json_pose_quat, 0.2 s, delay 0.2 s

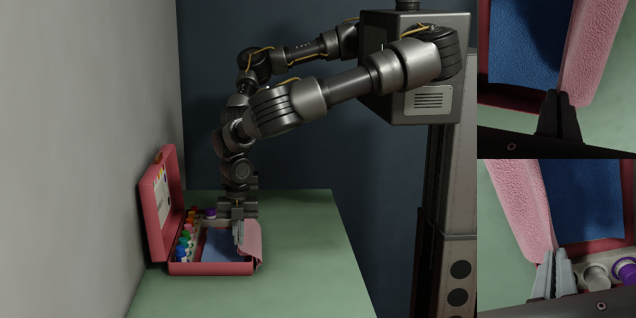R 500 -92 82, -1 1 -100, 100 -7 -1, 2. L 514 116 82, 0 0 -100, -100 8 0, 2. Camera 546 1438 723, -3 -95 -30, -100 4 -2
{"right": {"position": [0.500, -0.092, 0.082], "rotation": [0.005, -0.733, -0.680, 0.000], "gripper": 0.002}, "left": {"position": [0.514, 0.116, 0.082], "rotation": [0.001, 0.679, -0.734, -0.001], "gripper": 0.002}}

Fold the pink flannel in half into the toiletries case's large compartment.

{"right": {"position": [0.528, -0.094, 0.058], "rotation": [0.004, -0.733, -0.681, -0.002], "gripper": 0.003}, "left": {"position": [0.543, 0.114, 0.058], "rotation": [0.000, 0.680, -0.733, 0.001], "gripper": 0.000}}
